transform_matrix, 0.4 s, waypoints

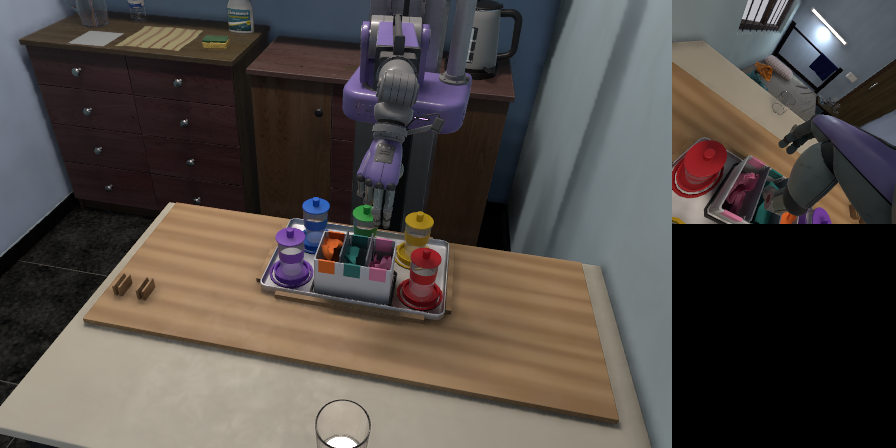R 662 120 1066, 0 0 -100, 100 2 0, 56, tips 15 12 122, 24 83 122, 7 83 123, -9 32 79, -18 32 70. Base. Camera 1499 256 1662, -77 -22 -60, -29 96 2
matrix: -0.017 1.000 0.000 0.662 1.000 0.017 0.001 0.120 0.001 0.000 -1.000 1.066; gripper: 0.056; thumb: 0.015 0.012 0.122; index: 0.024 0.083 0.122; middle: 0.007 0.083 0.123; ring: -0.009 0.032 0.079; little: -0.018 0.032 0.070
base: 0.000 0.000 0.000

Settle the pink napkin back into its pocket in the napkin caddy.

matrix: -0.017 1.000 -0.001 0.674 1.000 0.017 0.002 0.121 0.002 -0.001 -1.000 1.087; middle: 0.006 0.083 0.122; ring: -0.009 0.031 0.078; little: -0.018 0.033 0.071
